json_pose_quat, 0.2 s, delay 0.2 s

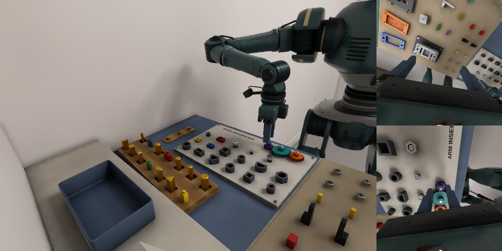R 329 -249 62, -1 0 -100, -100 1 1, 31. L 523 98 271, 0 0 -100, 0 -100 0, 110. Base. Camera 959 -111 420, -72 -53 -44, -56 83 -8
{"right": {"position": [0.329, -0.249, 0.062], "rotation": [0.003, 0.704, -0.710, -0.002], "gripper": 0.031}, "left": {"position": [0.523, 0.098, 0.271], "rotation": [0.000, 1.000, 0.000, 0.000], "gripper": 0.110}, "base": [0.000, 0.000, 0.000]}

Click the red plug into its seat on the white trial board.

{"right": {"position": [0.390, -0.322, 0.084], "rotation": [0.006, 0.494, -0.869, 0.000], "gripper": 0.044}}
